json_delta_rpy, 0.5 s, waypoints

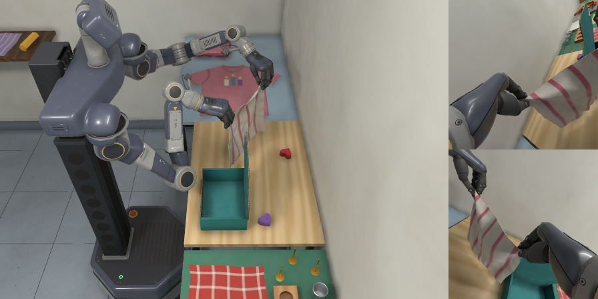R 434 20 266, 34 11 -93, 94 -8 34, 0, tips 12 43 125, 21 50 126, 2 52 126, -13 47 122, -28 49 109. L 583 226 268, 20 -24 -95, -67 67 -31, 0, tips 16 -42 124, 21 -51 126, 8 -49 127, -12 -47 121, -28 -49 109. Base. Camera 427 -1057 1178, 0 71 -70, 100 -1 -1

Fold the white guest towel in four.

{"right": {"position": {"x": 0.0, "y": 0.1, "z": 0.0}, "thumb": {"thumb_x": 7.1, "thumb_y": 33.4, "thumb_z": -16.2}, "index": {"index_x": -1.7, "index_y": -18.2, "index_z": -7.8}, "middle": {"middle_x": 2.8, "middle_y": -11.3, "middle_z": -5.6}, "ring": {"ring_x": 0.0, "ring_y": 0.7, "ring_z": -0.1}, "little": {"little_x": 0.1, "little_y": 0.0, "little_z": 0.0}}, "left": {"position": {"x": -0.1, "y": 0.0, "z": 0.1}, "rotation": {"roll": 0.2, "pitch": -0.8, "yaw": -0.3}, "thumb": {"thumb_x": 3.8, "thumb_y": -30.4, "thumb_z": -15.5}, "index": {"index_x": -1.5, "index_y": 19.9, "index_z": -9.0}, "middle": {"middle_x": -3.4, "middle_y": 11.1, "middle_z": -5.9}, "ring": {"ring_x": 0.0, "ring_y": 0.1, "ring_z": 0.0}, "little": {"little_x": 0.1, "little_y": 0.0, "little_z": 0.0}}, "base": {"forward": 0.4, "left": 0.0, "turn_left": 0.0}}
